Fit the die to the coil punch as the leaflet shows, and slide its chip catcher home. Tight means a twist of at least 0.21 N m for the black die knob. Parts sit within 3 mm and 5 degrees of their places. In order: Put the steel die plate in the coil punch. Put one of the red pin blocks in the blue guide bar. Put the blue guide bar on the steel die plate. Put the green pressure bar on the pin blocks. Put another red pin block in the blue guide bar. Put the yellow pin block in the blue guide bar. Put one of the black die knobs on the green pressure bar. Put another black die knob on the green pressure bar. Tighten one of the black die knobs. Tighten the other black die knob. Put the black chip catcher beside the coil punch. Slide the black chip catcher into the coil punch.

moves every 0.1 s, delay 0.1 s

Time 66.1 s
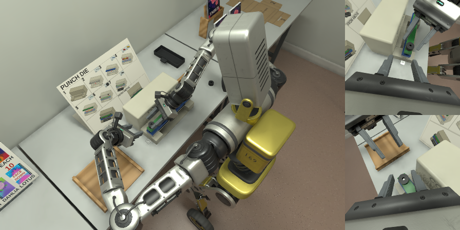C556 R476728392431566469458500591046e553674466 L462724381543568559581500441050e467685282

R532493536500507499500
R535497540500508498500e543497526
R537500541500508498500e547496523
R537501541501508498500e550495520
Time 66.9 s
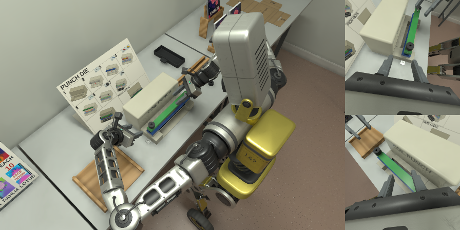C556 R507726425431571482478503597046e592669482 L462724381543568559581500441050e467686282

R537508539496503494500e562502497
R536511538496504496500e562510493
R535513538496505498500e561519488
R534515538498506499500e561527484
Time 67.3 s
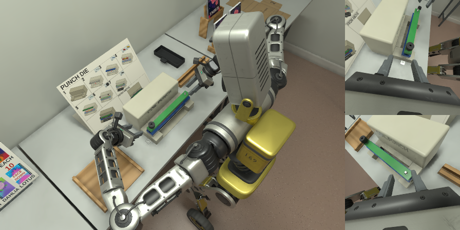C556 R523729441435574481483511598046e619670481 L462724381543568559581500441050e467685282

R534517539501508500500
R535518540503510501500
R534518540504512501500
R534518541506514500500
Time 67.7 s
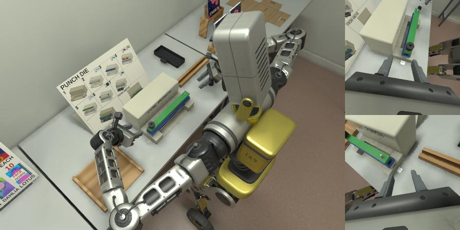C556 R538736457433573490496510599046e643680471 L462724381543568559581500441050e467685282

R535518541507514499500
R533518539506513498500e527510473
R524517528504509498500
R514515516502505499500
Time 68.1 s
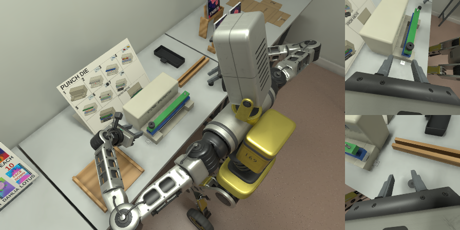C556 R553744473434574510516501599046e658685458 L462724381543568559581500441050e467685282

R507510508
R503505504
R501502501500501500500
R500501501
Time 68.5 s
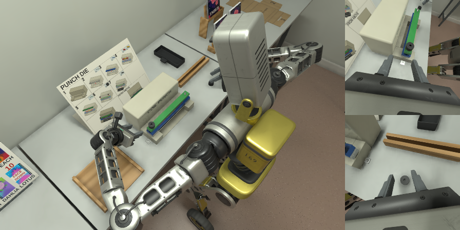C556 R556748476434574512518500598046e660686456 L462724381543568559581500441050e467686282

hold
R500500500
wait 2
R500510500
R500521500
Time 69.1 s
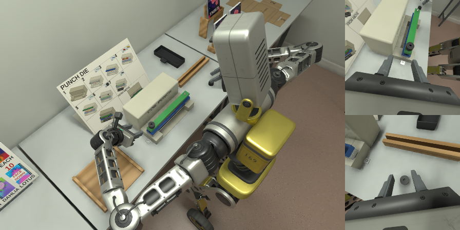C556 R556748477434574513519500598046e660686456 L462724381543568559581500441050e467686282

R500524500e490495512
R500521499e490495511
R500513499
R500505500
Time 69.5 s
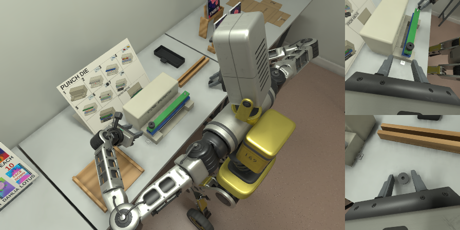C556 R556758476434574513519500598046e656685460 L462724381543568559581500441050e467685282

R500501501
hold
hold
R500500500500500499460
R500500500500500500460
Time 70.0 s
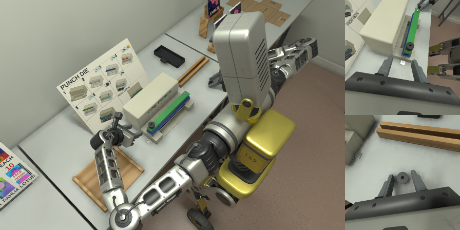C556 R556758477434574513519500598046e656685461 L462724381543568559581500441050e467685282

R500500500500500500460
hold
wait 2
R500496500
R500491500
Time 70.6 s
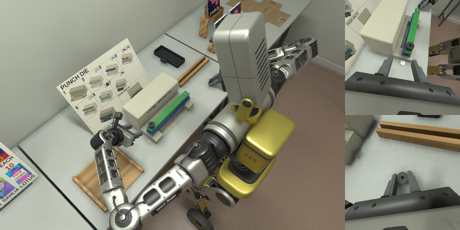C556 R556758477435575513519500598027e655684461 L462724381543568559581500441050e467685282

R500485499
R498481498500499500500
R491478491500495500500
R482478484500490500500
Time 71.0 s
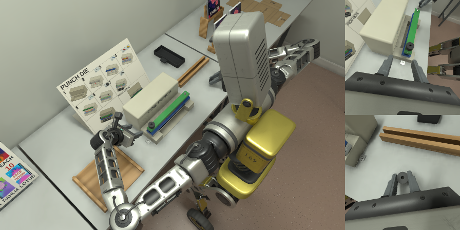C556 R556754476435575513519500598027e658684459 L462724381543568559581500441050e467685282

R477481479500488500500
R476484477500488500500
R476486476500487501500
R476487477500487501500
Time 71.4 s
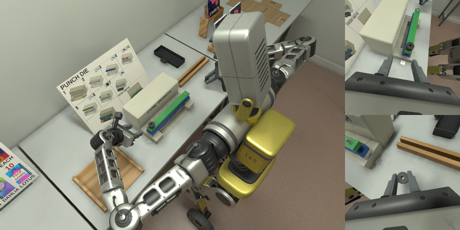C556 R548745470434575504505500600027e653684464 L462724381543568559581500441050e467685282

R476487478500487500500
R476486477500488500500
R476486477500488500500
R476487477500487500500
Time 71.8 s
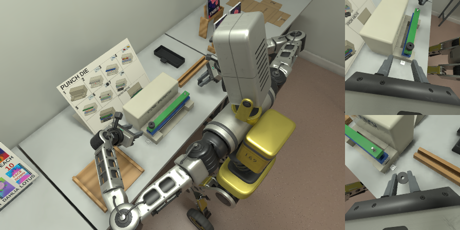C556 R536739459434575490484499599027e643682472 L462724381543568559581500441050e467685282

R477487478500487500500e469492515
R478487478499488501500e469490513 Le499498500
R480488481500490501500
R484491485500492500500
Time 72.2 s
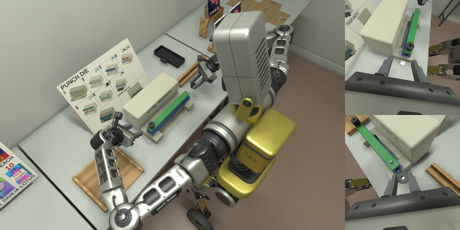C556 R526733449437575477466500594027e630679479 L462724381543568559581500441050e467685283

R490494491500495500500
R496497496500497500500
R499499498
R499499499
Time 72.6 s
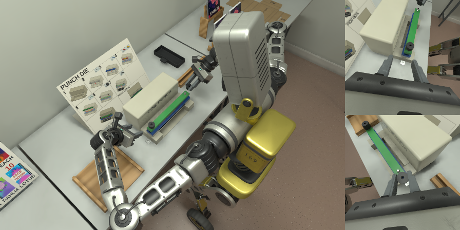C556 R521730445439575473458499591027e623678481 L462724381543568559581500441050e467685282

hold
R500500500
hold
hold
R494500492
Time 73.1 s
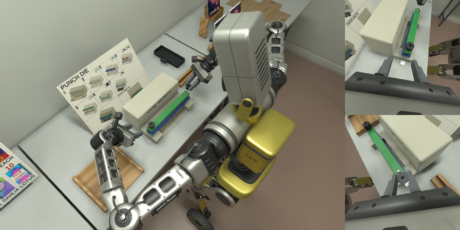C556 R521730445440575472457499591027e622677481 L462724381543568559581500441050e467685282

R488500485
R488501486
R492501491
R496501496
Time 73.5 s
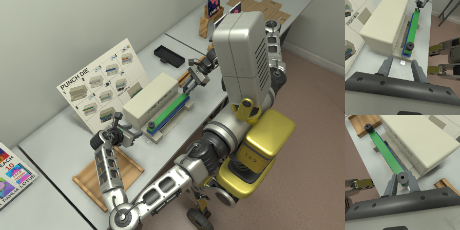C556 R517730440440575472457499590027e616677483 L462724381543568559581500441050e467685282

R498503499
R500505500
R501506500
R500507500
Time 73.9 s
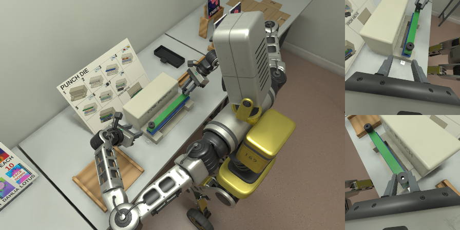C556 R516732439440575472457499591027e614677483 L462724381543568559581500441050e467685282

R500507500
R500504500
hold
hold
L503501503496499502500
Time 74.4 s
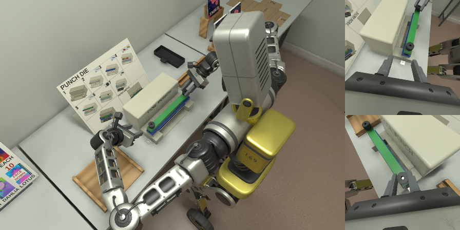C556 R516734439440575472458499591027e614678483 L462724381543568559581500441050e467685282

L506502505492498505500
L509502508488497507500
L511502509485497508497
L512502509484496509500
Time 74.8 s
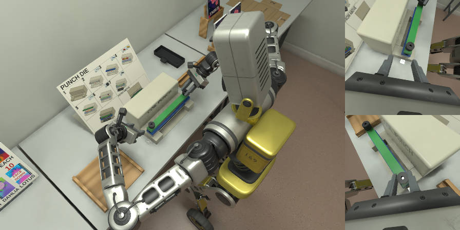C556 R516734439440575472458499591027e614678483 L464725383537576553582499443050e465686285

L511502509484496509500
L511502509484496509500
L511501509484496509500
L511501508484496509500
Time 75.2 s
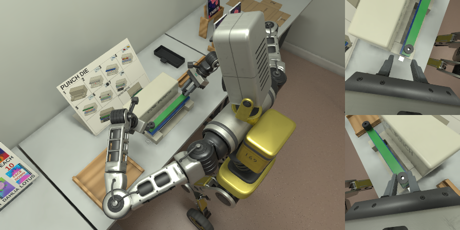C556 R516734439440575472458500591027e614679483 L469726387523591535586498448047e458690297

L511501508484496509497
L511502509484496509500
L511503508485496508500
L508505506488497506500
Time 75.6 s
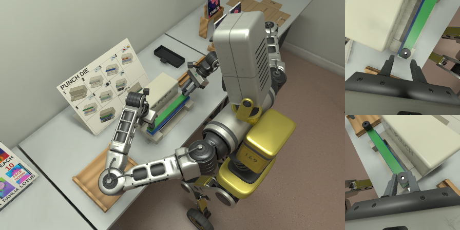C556 R516734439440575472458500591027e614679483 L474726390508599514589499454044e452691316

L505507504492498505500
L503506502
L502503501499500501500
L501501500499500500500e499495501
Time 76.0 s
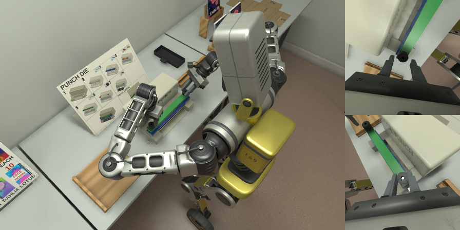C556 R516734439440575472458500591027e614679483 L477728392500600501590500457044e451691327

Re499498500 Le499492501
hold
L500500500e499493497
L500501500
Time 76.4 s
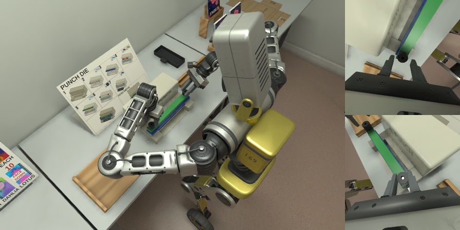C556 R516734439440575472458500591027e614678483 L477729392500600500590500457044e451690327

hold
hold
R500501500500500500517
L500499500
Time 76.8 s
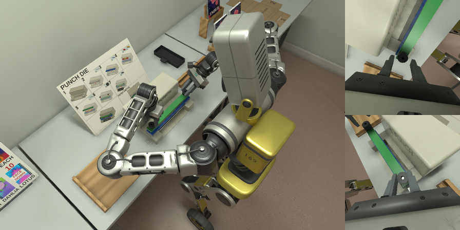C556 R516734439440575472458500591027e614678483 L477729392500600500590500457044e451688327

hold
R500499500
R500499500500498500500 L500500500500499500500
R500499500500496500500 L500500500500496500500
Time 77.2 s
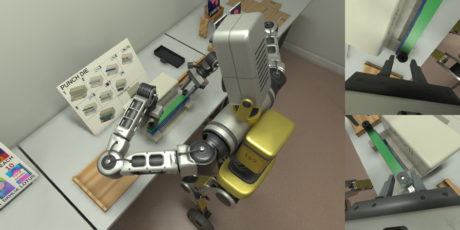C556 R516734439440575472458500591044e614678483 L477729392500600500590500457044e451688327

R501500500502488498500 L500501500500487500500
R501500499505476494500 L500503500500474500500
R501500498507466491500 L500506500500464500500
R502500498509458491500 L500507500500456500500
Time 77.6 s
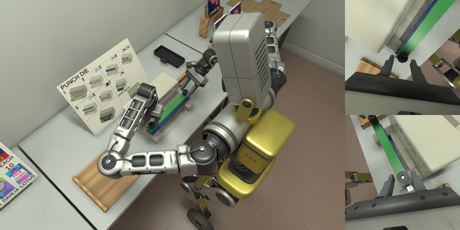C556 R517734439449578464441499581044e611677484 L477729392500600500597500476044e451688327

R503500498511453492500 L500506500500451500500
R503501499513451495500e454491496 L500505500500448500500
R503501500514451497500 L500506500500448500500
R503501502515451500500 L500506500500448500500
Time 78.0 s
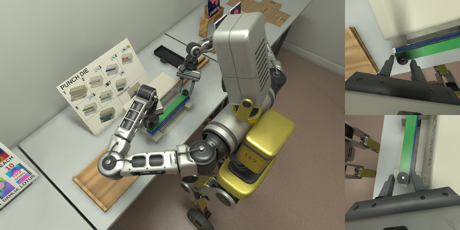C556 R517734438482587455407500537044e593675484 L477732392500600500594500535044e451690326

R502501502515451502500 L500506500500448500500
R501501502514451505500 L500505500500447500500
R500502502513451507500e480490492 L500504500500447500500e500501500
R500502502512451509500 L500502500500448500500e500499500
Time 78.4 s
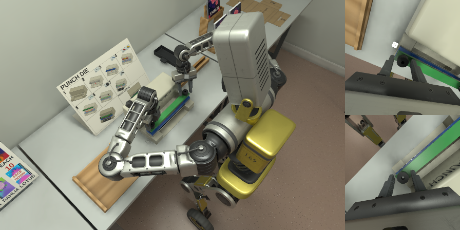C556 R518734439511597476410499457044e579672480 L477734392500600500534500594044e451692326

R500501502510451511500 L500501500500448500494
R499501502506452511500 L500500500500448500500
R499501501504452510494 L500500500500452500500
R499501500501451506500e506502503 L500500500500471500500
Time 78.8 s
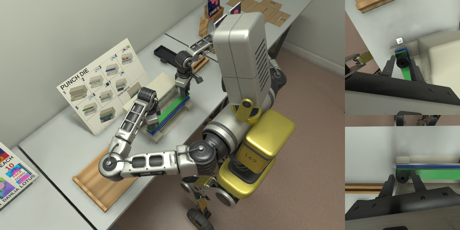C556 R518735440505600498461500408044e576670479 L477735392500600500459500591038e451692326

R500500500500456502484 L500500500500490500484
R500500500500475500500 L500500500500501500500
R500501500500499500500 L500501500500509500500
R500501500500526500500 L500501500500528500500
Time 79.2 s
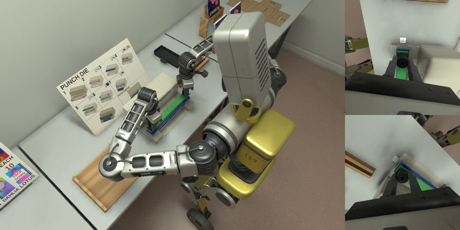C556 R518735440500600500517500402029e578671480 L477735392500600500437500578029e451692326

R500502500500546500500e501496500 L500502500500546500500
R500502500500554500490 L500502500500555500490
R500502500500556500500 L500502500500556500500
R500502500500557500500 L500502500500556500500
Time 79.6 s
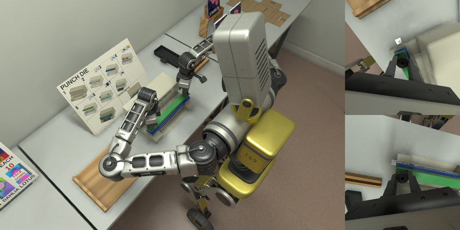C556 R518735440500600500473500404029e577670479 L477735392500600500479500598028e451692326

R500502501500557500500e500495499 L500502500500557500500e500496499
R500502501500557500500 L500502499500557500500
R500502501500557500500 L500502499500556500500
R500502501500557500500 L500502499500556500500
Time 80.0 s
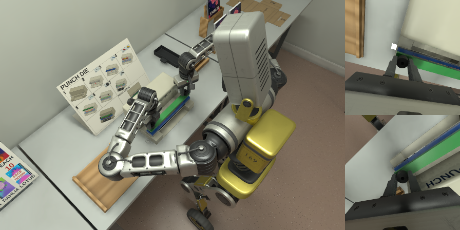C556 R518735440500600500411500454029e577668479 L477735393500600500558500581028e451691326

R501502501501557500500e500495499 L500502499500557500500
R501502501501557500500 L500502499500557500500
R501502501500557500500 L500502498500556500500
R501502501500557500500e501494499 L500502498500556500500
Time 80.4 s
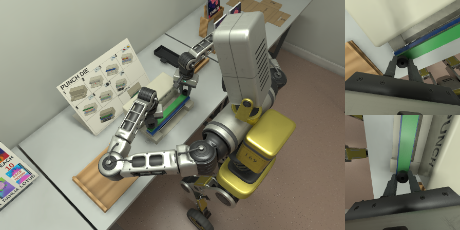C556 R518735440500600500410500544029e577667479 L477735393500600500600500502028e451691326

R501502501500556500500 L499502498500556500500
R502502501500556499500 L499502498499556500500
R502502501500557499500 L499502499499556500500e499497498
R502502500500557499500 L499502499499557500500
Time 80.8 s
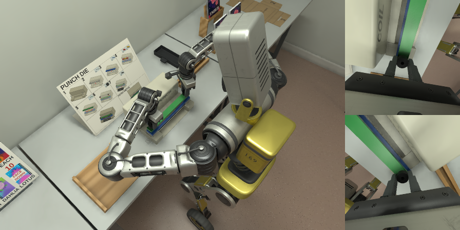C556 R518735440500600500472500596029e577665478 L477735393500600501569500428028e451691326

R502502500500557499500e499493498 L498502499499557500500
R502502500500557499500 L498502499500556500500
R502502500500557499500 L498502499500556500500
R502502499500557499500 L498502499499556501500
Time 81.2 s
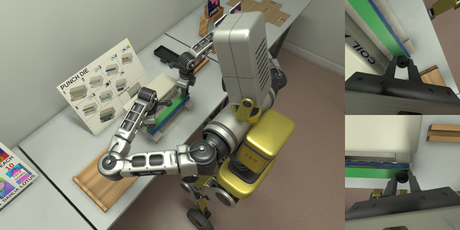C556 R518735440499600500552500586029e577662477 L478735393501600500493500400028e451689326

R502502499500556499500e499492497 L498502500500556501500
R502502499500556500500 L498502500500556500500
R501502499500557500500 L498502500500556500500
R501502499499557500500 L499502500500556500500
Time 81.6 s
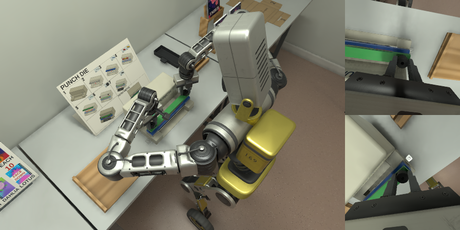C556 R518735440500600500598500520029e577659476 L477735392500600500422500437028e451689326

R501502499499551500500e499493497 L499502500500551500500e500497500
R501502499499531500500 L499502501500532500500
R501502499499512500500
hold
